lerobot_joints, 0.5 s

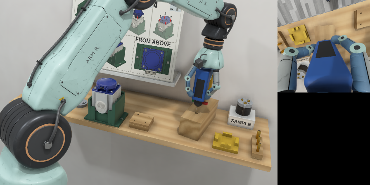R joints 33 29 75 4 75 -79, 442 -290 147, -12 4 -99, 70 71 -6, 42, tips 0 -25 145, 40 5 146, -10 20 142. Torso joints 205. Base. Camera -474 -350 591, 85 26 -46, 32 -95 6
{"j1.pos": 32.6, "j2.pos": 28.5, "j3.pos": 75.2, "j4.pos": 3.9, "j5.pos": 74.6, "j6.pos": -78.7, "grip.pos": 30, "thumb_x.pos": 0.0, "thumb_y.pos": -24.9, "thumb_z.pos": 145.0, "index_x.pos": 39.6, "index_y.pos": 4.7, "index_z.pos": 146.4, "middle_x.pos": -10.2, "middle_y.pos": 20.3, "middle_z.pos": 142.1, "t1.pos": 205.0, "forward.pos": 0.0, "left.pos": 0.0, "turn_left.pos": 0.0}

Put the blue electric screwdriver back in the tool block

{"j1.pos": 32.6, "j2.pos": 28.5, "j3.pos": 76.3, "j4.pos": 3.9, "j5.pos": 73.4, "j6.pos": -78.8, "grip.pos": 20, "thumb_x.pos": 0.0, "thumb_y.pos": -25.9, "thumb_z.pos": 145.0, "index_x.pos": 38.6, "index_y.pos": 4.7, "index_z.pos": 146.4, "middle_x.pos": -9.1, "middle_y.pos": 20.4, "middle_z.pos": 142.1, "t1.pos": 205.0, "forward.pos": -0.1, "left.pos": 0.0, "turn_left.pos": 0.0}
